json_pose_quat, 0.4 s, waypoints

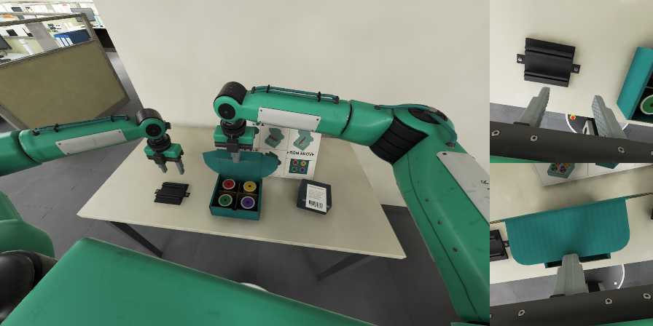R 506 145 262, 9 1 -100, 12 -99 0, 0. L 471 393 172, 0 0 -100, 12 -99 0, 59. Base. Head 14 46. Camera 134 23 650, 67 17 -72, 24 -97 0
{"right": {"position": [0.506, 0.145, 0.262], "rotation": [0.003, -0.997, -0.061, -0.046], "gripper": 0.000}, "left": {"position": [0.471, 0.393, 0.172], "rotation": [0.000, -0.998, -0.060, 0.002], "gripper": 0.059}, "base": [0.000, 0.000, 0.000], "head": [0.244, 0.805]}

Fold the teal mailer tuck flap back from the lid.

{"right": {"position": [0.510, 0.145, 0.219], "rotation": [0.003, -0.997, -0.062, -0.045]}, "left": {"position": [0.470, 0.393, 0.173], "rotation": [0.001, -0.998, -0.060, 0.001]}}
